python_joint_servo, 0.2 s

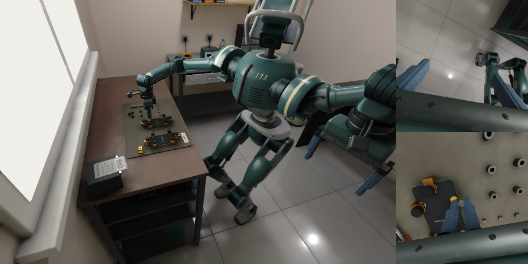R joints 61 63 -64 95 -103 91 44, 463 -364 41, 0 0 -100, -24 -97 0, 11. L joints 21 123 -7 104 124 -97 8, 305 464 318, 0 0 -100, 0 -100 0, 110. Torso joints 320. Base. Camera 736 529 649, -44 -64 -62, -84 54 4
right.servo_j([1.070, 1.094, -1.119, 1.667, -1.790, 1.590, 0.760])
right.gripper.move(0.011)
left.servo_j([0.367, 2.142, -0.121, 1.821, 2.163, -1.699, 0.147])
left.gripper.move(0.110)
torso.move(0.320)
base.move(0.000, 0.000, 0.000)

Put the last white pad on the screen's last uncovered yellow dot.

right.servo_j([1.082, 1.053, -1.123, 1.649, -1.802, 1.602, 0.771])
right.gripper.move(0.008)
left.servo_j([0.368, 2.142, -0.122, 1.822, 2.163, -1.699, 0.147])
